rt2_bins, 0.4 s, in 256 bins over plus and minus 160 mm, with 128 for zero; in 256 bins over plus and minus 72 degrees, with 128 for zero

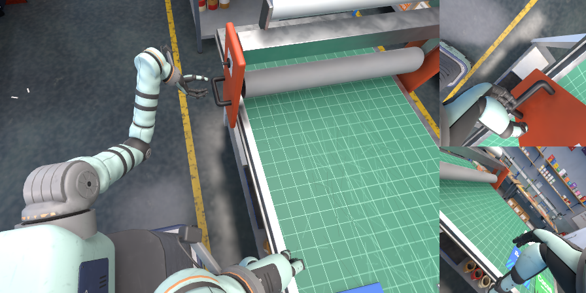R 402 37 1207, 0 0 -100, 100 0 0, 81, tips 13 -10 103, 18 89 104, 3 90 105. L 391 587 1002, 99 -1 -17, 17 15 97, 37, tips 13 -15 104, 18 -64 106, 3 -64 105. Camera 338 92 1606, 9 38 -92, 98 -19 1

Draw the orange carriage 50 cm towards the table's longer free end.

0 128 128 128 128 128 128 0 128 128 128 128 128 128 128 128 128 150 114 88 141 136 127 163 128 124 128 128 132 128 128 131 128
